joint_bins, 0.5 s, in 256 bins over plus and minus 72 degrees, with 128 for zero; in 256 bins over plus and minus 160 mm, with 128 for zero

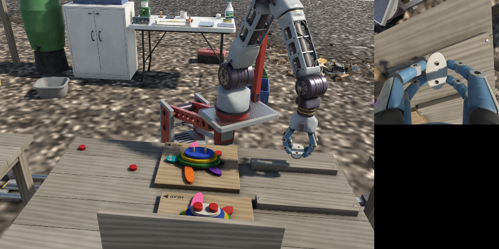R joints 1 20 123 1 37 -40, 744 -10 96, 1 1 -100, 78 62 1, 36, tips 18 -26 146, 18 26 146, -18 26 146, -18 -27 146. Torso joints 355. Camera 1434 -826 752, -77 40 -49, 45 89 2

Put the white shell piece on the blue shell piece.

158 116 137 127 131 143 43 128 128 128 128 128 128 128 128 128 128 128 128 128
